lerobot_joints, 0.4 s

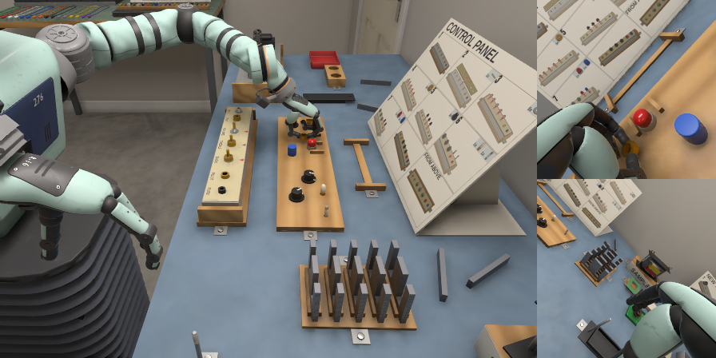R joints 57 140 -26 134 131 -58 52, 398 -330 196, -1 0 -100, 100 0 -1, 81, tips 13 -10 103, 18 89 104, 3 90 105. L joints 90 67 -75 99 80 -72 81, 633 213 6, 0 0 -100, -100 2 0, 6, tips 15 -25 90, 15 -51 91, 5 -36 60. Torso joints 152. Base. Camera 563 -573 457, -2 81 -59, 100 1 -1
{"right_j1.pos": 57.5, "right_j2.pos": 139.9, "right_j3.pos": -26.2, "right_j4.pos": 133.8, "right_j5.pos": 131.0, "right_j6.pos": -57.9, "right_j7.pos": 51.9, "right_grip.pos": 100, "right_thumb_x.pos": 12.6, "right_thumb_y.pos": -10.3, "right_thumb_z.pos": 103.3, "right_index_x.pos": 17.8, "right_index_y.pos": 89.0, "right_index_z.pos": 104.3, "right_middle_x.pos": 3.4, "right_middle_y.pos": 89.6, "right_middle_z.pos": 105.3, "left_j1.pos": 90.1, "left_j2.pos": 66.5, "left_j3.pos": -75.1, "left_j4.pos": 98.7, "left_j5.pos": 80.0, "left_j6.pos": -71.9, "left_j7.pos": 81.3, "left_grip.pos": 8, "left_thumb_x.pos": 14.6, "left_thumb_y.pos": -24.9, "left_thumb_z.pos": 90.0, "left_index_x.pos": 15.0, "left_index_y.pos": -50.6, "left_index_z.pos": 91.3, "left_middle_x.pos": 5.1, "left_middle_y.pos": -36.4, "left_middle_z.pos": 59.8, "t1.pos": 152.2, "forward.pos": 0.0, "left.pos": 0.0, "turn_left.pos": 0.0}

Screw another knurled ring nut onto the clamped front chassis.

{"right_j1.pos": 57.5, "right_j2.pos": 140.0, "right_j3.pos": -26.2, "right_j4.pos": 133.9, "right_j5.pos": 131.0, "right_j6.pos": -57.9, "right_j7.pos": 52.0, "right_grip.pos": 100, "right_thumb_x.pos": 12.6, "right_thumb_y.pos": -10.3, "right_thumb_z.pos": 103.3, "right_index_x.pos": 17.8, "right_index_y.pos": 89.0, "right_index_z.pos": 104.3, "right_middle_x.pos": 3.4, "right_middle_y.pos": 89.6, "right_middle_z.pos": 105.3, "left_j1.pos": 91.8, "left_j2.pos": 76.4, "left_j3.pos": -70.2, "left_j4.pos": 110.4, "left_j5.pos": 91.1, "left_j6.pos": -69.3, "left_j7.pos": 64.2, "left_grip.pos": 0, "left_thumb_x.pos": 14.6, "left_thumb_y.pos": -29.5, "left_thumb_z.pos": 88.1, "left_index_x.pos": 16.0, "left_index_y.pos": -45.2, "left_index_z.pos": 89.3, "left_middle_x.pos": 5.1, "left_middle_y.pos": -36.4, "left_middle_z.pos": 56.6, "t1.pos": 152.3, "forward.pos": -0.2, "left.pos": 0.0, "turn_left.pos": 0.0}
